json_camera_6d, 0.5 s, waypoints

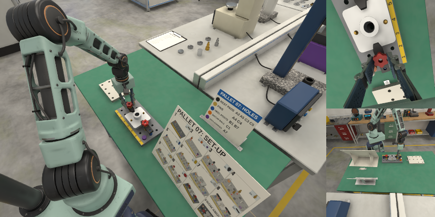R -191 -30 938, 1 63 77, -82 45 -35, 35. Base. Camera 1655, -2 -64 -77
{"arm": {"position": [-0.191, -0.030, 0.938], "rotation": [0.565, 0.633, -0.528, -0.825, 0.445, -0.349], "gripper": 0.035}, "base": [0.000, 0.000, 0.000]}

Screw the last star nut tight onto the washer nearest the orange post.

{"arm": {"position": [-0.191, -0.029, 0.939], "rotation": [-0.074, 0.772, -0.632, -0.997, -0.046, 0.060], "gripper": 0.000}, "base": [0.000, 0.000, 0.000]}
